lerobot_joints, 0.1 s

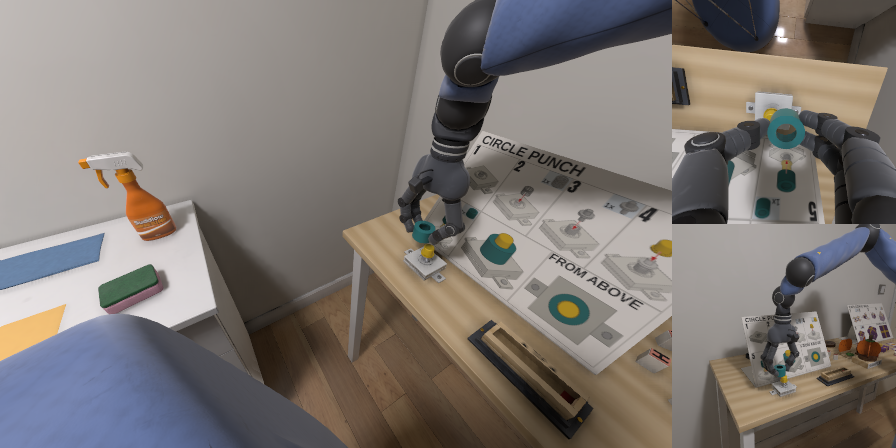R joints 132 -4 -106 107 -58 34 123, 539 258 924, 1 1 -100, 14 99 1, 35, tips 0 -28 175, 15 28 177, -15 29 177. Torso joints 459. Base. Camera 111 64 1286, 50 59 -63, 76 -65 0
{"j1.pos": 132.3, "j2.pos": -4.0, "j3.pos": -106.3, "j4.pos": 106.9, "j5.pos": -58.0, "j6.pos": 33.8, "j7.pos": 123.2, "grip.pos": 23, "thumb_x.pos": 0.0, "thumb_y.pos": -28.4, "thumb_z.pos": 175.3, "index_x.pos": 15.2, "index_y.pos": 28.2, "index_z.pos": 177.4, "middle_x.pos": -15.2, "middle_y.pos": 29.2, "middle_z.pos": 177.2, "t1.pos": 459.1, "forward.pos": 0.0, "left.pos": 0.0, "turn_left.pos": 0.0}

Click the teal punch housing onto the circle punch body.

{"j1.pos": 132.0, "j2.pos": -2.4, "j3.pos": -106.8, "j4.pos": 108.8, "j5.pos": -58.1, "j6.pos": 33.4, "j7.pos": 122.8, "grip.pos": 13, "thumb_x.pos": 0.0, "thumb_y.pos": 0.9, "thumb_z.pos": 163.6, "index_x.pos": 15.2, "index_y.pos": 4.4, "index_z.pos": 169.4, "middle_x.pos": -15.2, "middle_y.pos": 5.1, "middle_z.pos": 169.3, "t1.pos": 458.8, "forward.pos": 0.0, "left.pos": 0.1, "turn_left.pos": 0.0}
